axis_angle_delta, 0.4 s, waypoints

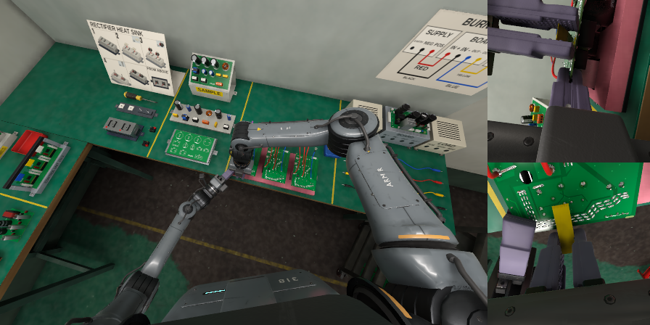R 394 -17 71, -19 8 -98, -38 -93 0, 14. L 434 14 56, 62 -79 0, 0 0 -100, 2. Base. Camera 211 -7 817, 31 -4 -95, -14 -99 0

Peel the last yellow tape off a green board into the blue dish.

right position: 0.1 0.0 0.2; rotation: 0.31 0.95 0.01 3.7; gripper: 0.0
left position: 0.1 0.0 0.0; rotation: 0.07 -0.31 0.95 0.2; gripper: 0.0
base: 0.0 0.0 0.0
